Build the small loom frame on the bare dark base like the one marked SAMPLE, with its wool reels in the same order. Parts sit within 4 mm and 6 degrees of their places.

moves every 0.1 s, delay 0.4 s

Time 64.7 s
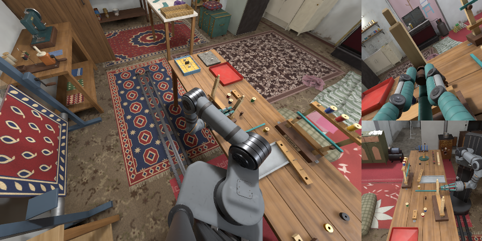C559 R581667377589506546546480414018e513604345

R502500501548503526500
R502500501548503526500
R502500501549503526500
R501500501549502526500
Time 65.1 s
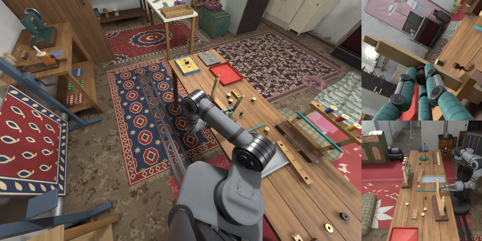C559 R581667377589505546540542418018e515604343

R501500501548502526500
R502500501548503526500
R502500501547503526500
R502501501541502522500
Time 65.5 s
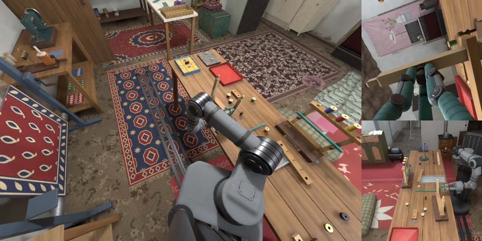C559 R582667377589505546510595470018e519604339

R502500501508500504500e506503494
R502500501472498485500
R502500501455497476500
R501501501451497474500
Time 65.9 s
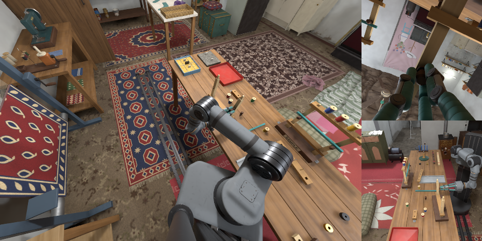C559 R582667377589506546474588539018e524605334

R501501501452497474500
R502500501452497474500
R502500501452497474500
R502501501452498475500
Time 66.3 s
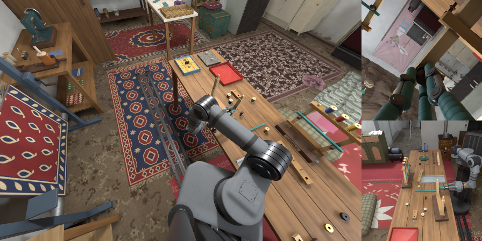C559 R583667377588506547493600502018e524604335

R502501501452498474500
R502500501459498478500
R502500501491500495500
R502500501524502513500
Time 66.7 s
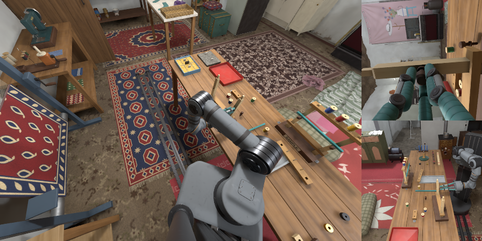C559 R583667378588506547529571436018e519604340

R502500500526501514500
hold
hold
hold
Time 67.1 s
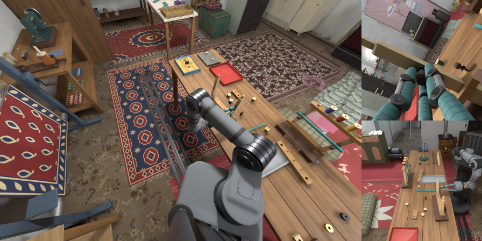C559 R583667378589505546540541418018e517604344

R499501499502501499500
R496502498503500498500
R494502497502500497500
R494502498501500498514
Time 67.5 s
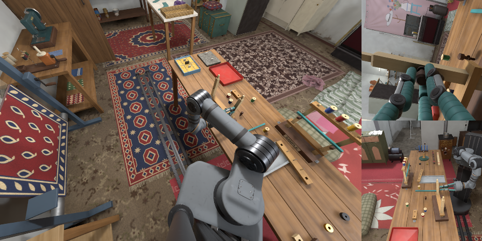C559 R583667378588506547536557426018e518604343

R497501499501500499500
hold
hold
R498500499
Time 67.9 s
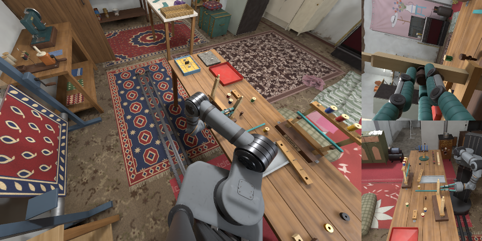C559 R581667377589501546538557427018e516607342

R489500494
R480498490500500500506
R475490489
R476479491
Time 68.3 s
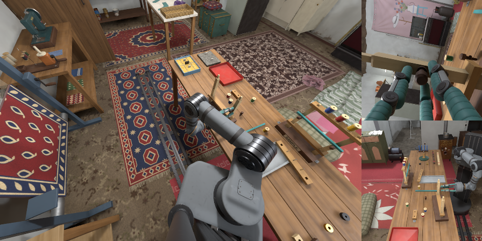C559 R581667377589500546538558428032e515609342

R483464496
R492451501
R499446505499501501500
R504447506498500502500
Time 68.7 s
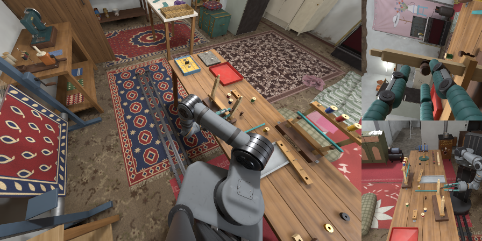C559 R573665373588500547538558428038e509607338

R509450507494500506500e535436484
R513455507490500510500
R519462507487500512500
R521469508487499512500
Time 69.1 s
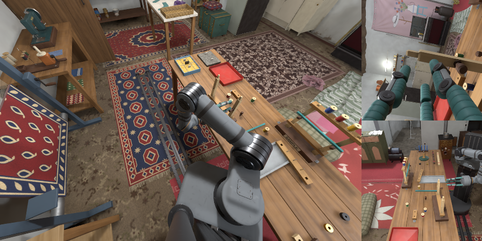C559 R569644373588503547537557427038e508587334

R522476509487498512500
R524482508487498513500
R527487508487498513500
R528492508487497513500
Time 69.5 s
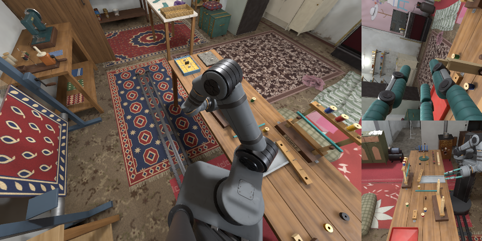C559 R575627377586525545528550418038e526559326

R528498509488496513500
R529503509488496514500
R529509509488496514500
R529515509488496514500
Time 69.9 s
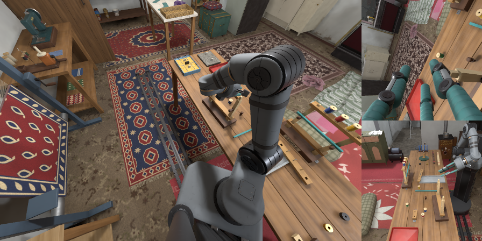C559 R586620380577550540522538410038e549543315

R528521509488495514500
R527525509489495514500
R526531508489494515500
R524537508489494515500
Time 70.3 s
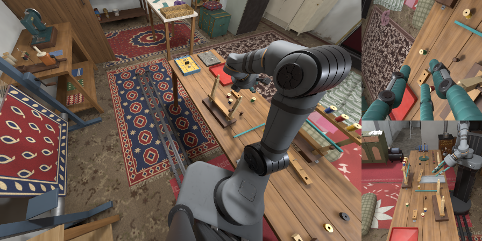C559 R599622384562571532520525405038e563540310

R521544508490494515500
R518549508490494515500
R514551507491494514500
R510553506492494514500
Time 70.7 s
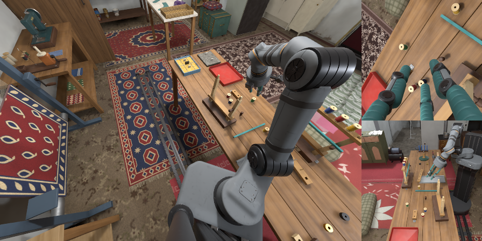C559 R610634387543588522523513403038e574544316

R506554505492495513500
R503554505493496512500
R500552505495496510500
R498547503496497507500
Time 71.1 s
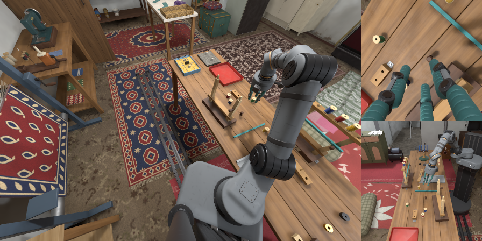C559 R618655391521597511529504404038e586556330

R497537502497498505500
R497525502499498503500
R498513501500499501500
hold
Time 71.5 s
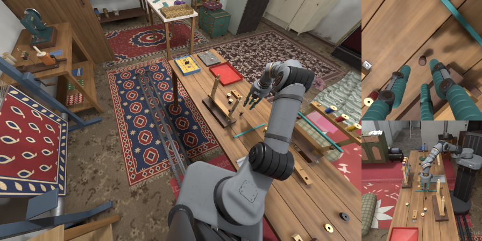C559 R620677393504600502534500406038e596574341

hold
hold
R499509501
R499519501
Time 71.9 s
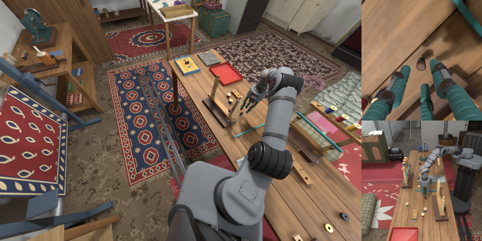C559 R619686393500600500536500407038e599585346

R499525501
R500525501
R500522501
R500516500
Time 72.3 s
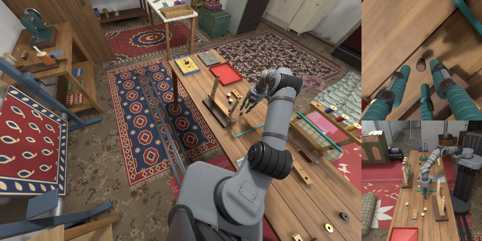C559 R619689394500600500535500407038e599585346

R500508500
R500502500
hold
R500500500500500500472
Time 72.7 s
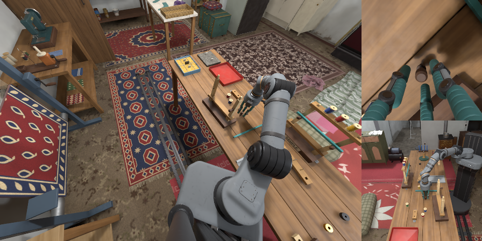C559 R618699394500600499536499407038e599593348

hold
hold
hold
hold
hold
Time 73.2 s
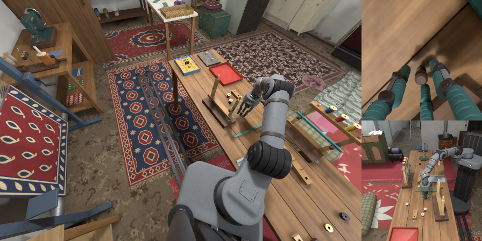C559 R618700394500600500535500407037e599594348

hold
hold
R500499500
R500493500
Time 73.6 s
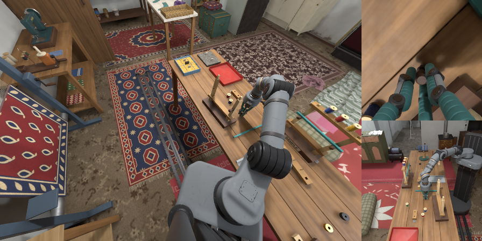C559 R618700394500600500535500407019e599594348

R500486500
R500480500
R500479499
R500482500
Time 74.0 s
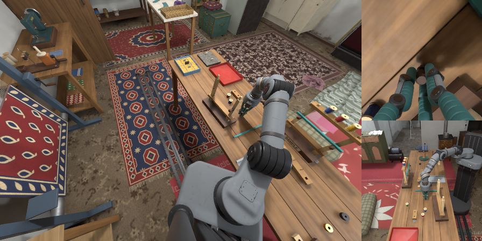C559 R618700394500600500535500407018e599594348

R500486500
R500493500
hold
hold
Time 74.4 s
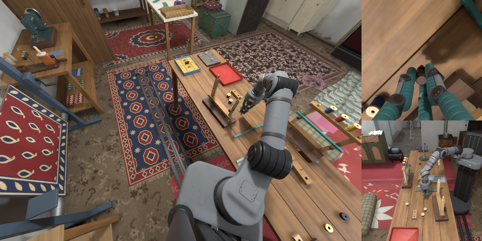C559 R619693394500600500536500407018e599589347

R500500500
hold
R499494500
R499483500501500498500
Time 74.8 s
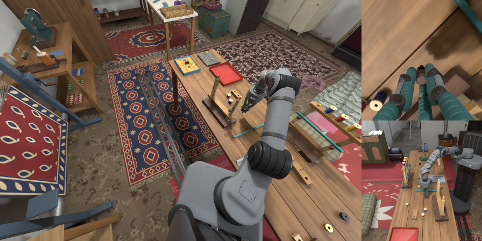C559 R619689394500600500535500407018e599586346

R498470501502500496500
R496457501503500495500
R493451501503500493500
R490448501504500490500
R485448502505500489500e475465480
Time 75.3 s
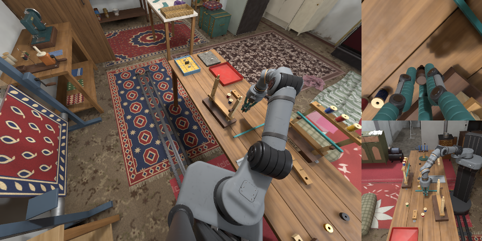C559 R618686394501600500535500407018e598583345

R481449503505500489500
R478451504505500488500
R474454505505500487500
R468457506506500486500
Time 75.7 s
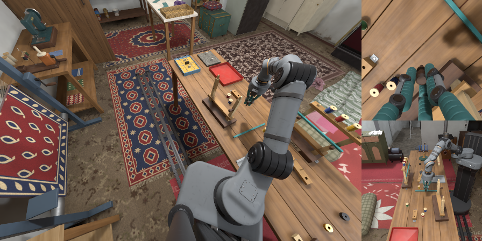C559 R616666395512599507536502407018e591567339

R464461507507501486500
R460465508507501486500
R456469509507501485500
R453475510507500484500
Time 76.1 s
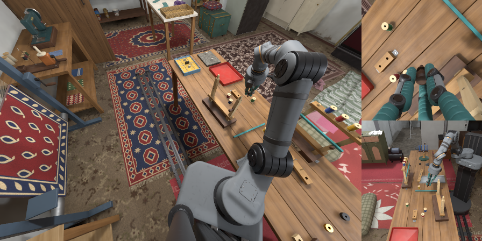C559 R606644396530594515537504407018e578553330

R451481511508500483500
R450489511508501483500
R450496513509501483500
R450504514509500482500
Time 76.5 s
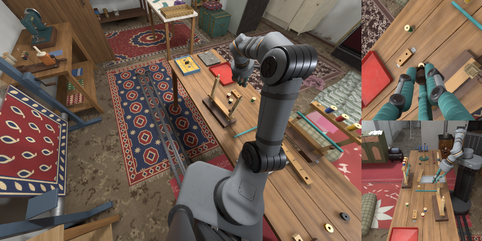C559 R590628400548584525537506407018e562547326

R453511514509500482500
R458519515509500482500
R465528515509500483500
R472536515509499483500
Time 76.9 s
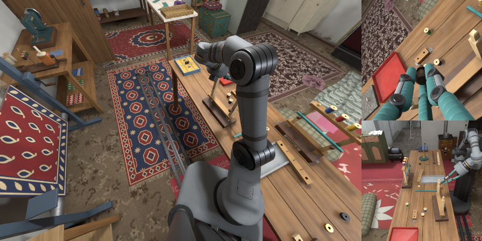C559 R569622405567566534538508408018e541550330

R478542516509499483500
R487546516508499484500
R495549515508499485500
R503549513507499487500
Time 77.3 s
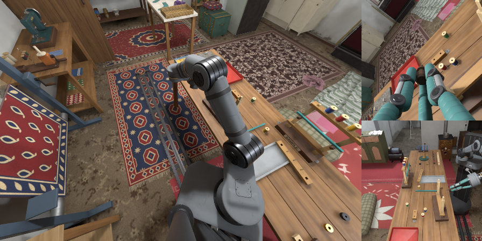C559 R551630411582541540540510409018e518567340

R508547512505499490500
R510540510503499493500
R510530507502499496500
R507518505
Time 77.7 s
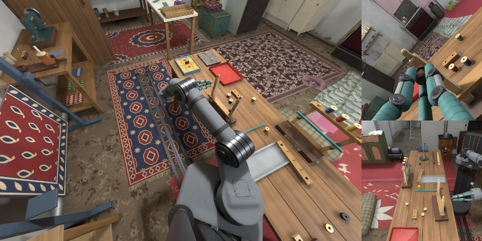C559 R544649417589514544543511410018e503598350

R503507503500499500500
R501501501
hold
hold
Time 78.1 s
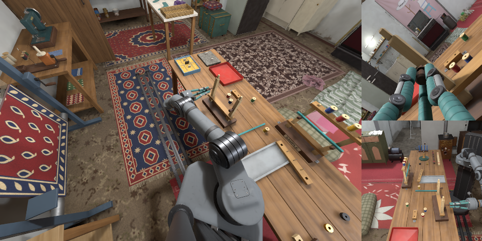C559 R547666421590500545544512411018e503625351

R504500502499499500500
R508499503
R510499504499499501500
R509499504498499502500
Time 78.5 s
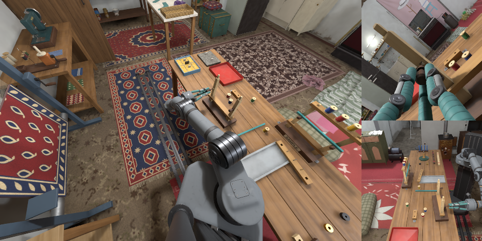C559 R548668422589500545545512412018e503627351

R507498504498500503500
R507497504501501505500
R505499503519501513500e509496500
R503500501538502521500e510506497
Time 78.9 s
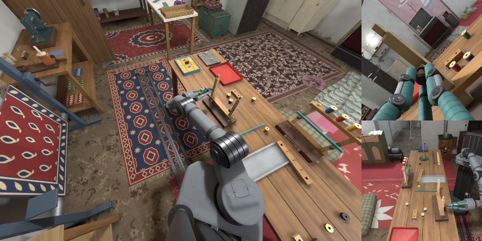C559 R551668423588501547546511412018e505625352

R503500501547503525500
R502500501548503526500
R502500501548503526500
R502500501549503526500
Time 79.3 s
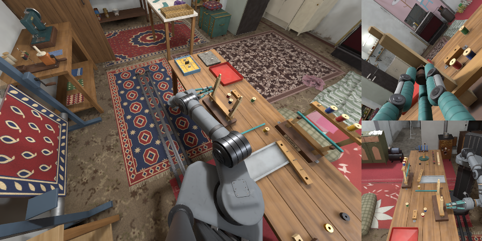C559 R553667424588506547544524414018e509621353

R502500501548503526500e512518492
R502500501548503526500
R502500501549503526500
R503500501542503522500
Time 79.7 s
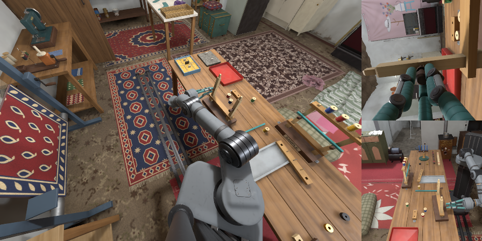C559 R554667425588506547519587453018e512625351

R502500501508501504500
R502500501472498485500
R503500501455497475500
R503500501452497474500
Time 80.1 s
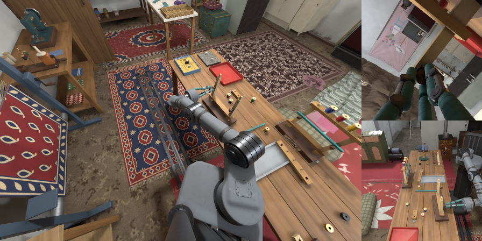C559 R554666425588506547481595523018e516632348

R502500501451497474500e494487507
R502500501451497474500
R502500501452497474500
R502500501452497474500
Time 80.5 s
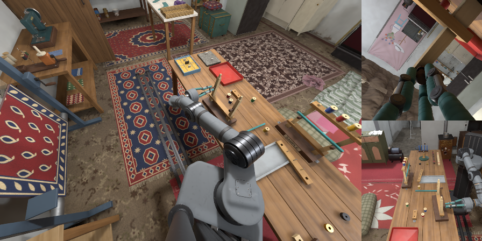C559 R555667425588506547492600503018e516629349

R502500501452497474500
R502500501452497474500
R502500501452497474500
R502500501452497474500
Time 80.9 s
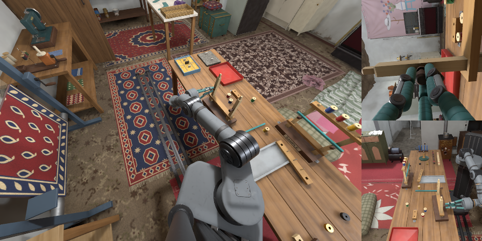C559 R555667425588506547529572437018e512624352

R502500501453497474500
R502500501452497474500
R502500501452497474500
R502500501459497478500
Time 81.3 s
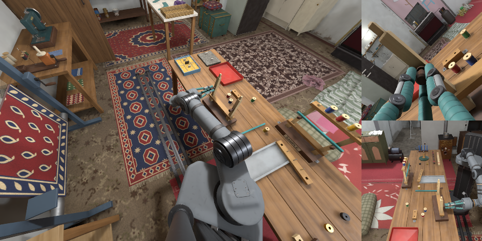C559 R556667426588506547547498412018e509620354

R502500501492499496500
R502500501527502515500
R502500501546503524500
R502500501549503526500
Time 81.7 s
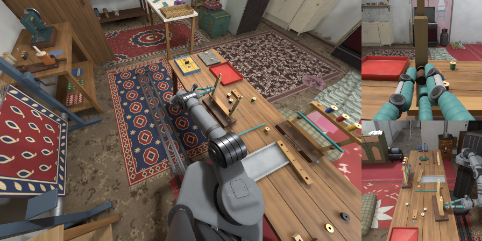C559 R556667426588506547535425443018e507619355

R502500501549503527500
R502500501549504527500e509507497
R502500501550504527500
R502500501544503523500
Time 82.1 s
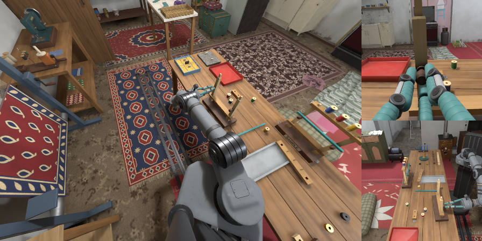C559 R556667426588506547541444429018e508619355

R502500501510500505500
R502500501480498489500
R502500501496500498500
R502500501522502512500
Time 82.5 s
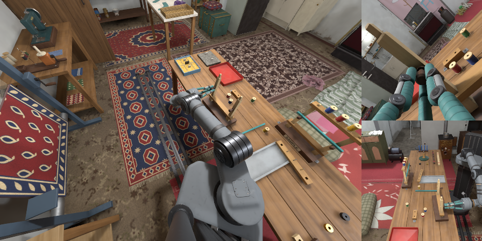C559 R557667426588506546544521413018e511621354

R503500501506500503500
R503500501476498487500
R502500501476499487500
R501500500490500494500
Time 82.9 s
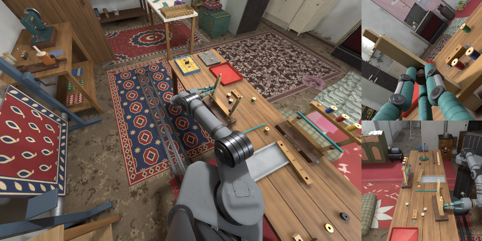C559 R557667426588506547544525414018e511621354

hold
R502500501
hold
hold
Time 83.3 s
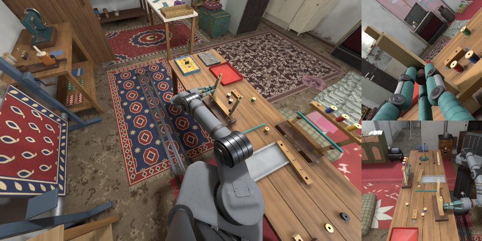C559 R558667427588506546546512412018e511621355

R499501499502500499500
R496502497502500498500
R495502496502500497500
R494502497502499497514
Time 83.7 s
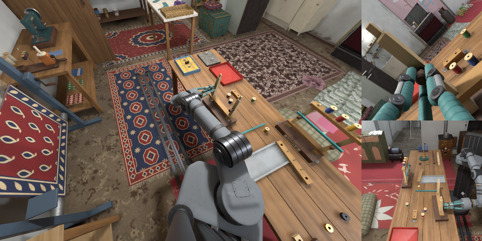C559 R558667427588506546546510412018e511621355

hold
hold
hold
hold
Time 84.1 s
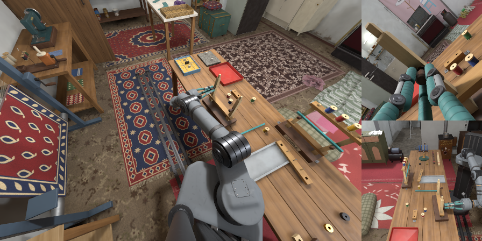C559 R556667426589502546546510412018e509624354

hold
R498500499
R490500495
R480499489500500500503
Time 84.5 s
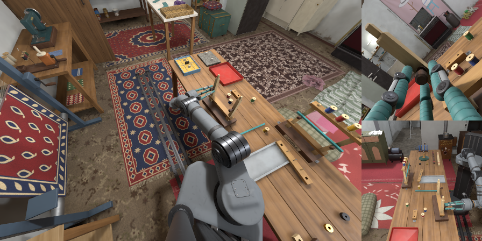C559 R555668425588500547547511412032e509626353

R474491483499500501500
R477481480499501502500
R487468477498501505500
R496458475496501508500
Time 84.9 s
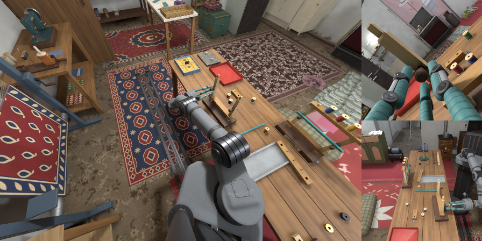C559 R552668424588500547547511412032e508625353

R504454473494501510500
R508454472494501511500
R513456471494501512500
R518459470493502512500
